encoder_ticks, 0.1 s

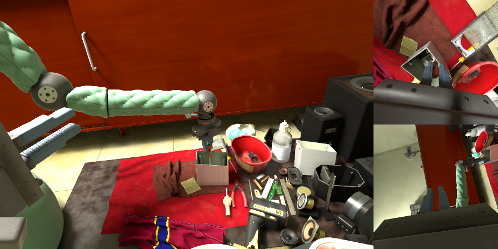R joints -9 5 15 123 89 -72 26, 591 -212 598, 51 86 0, 0 0 -100, 14. L joints 27 -6 18 53 -13 -78 113, 825 283 147, 0 -1 -100, 83 56 -1, 16. Torso joints 410. Camera 756 -497 749, -1 85 -52, 99 -6 -10
1948,2100,2220,3447,3057,1224,2349,14,2360,1982,2256,2653,1898,1158,3329,16,410

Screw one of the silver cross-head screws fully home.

1948,2101,2220,3447,3057,1224,2349,14,2365,1951,2317,2660,1837,1169,3574,6,410
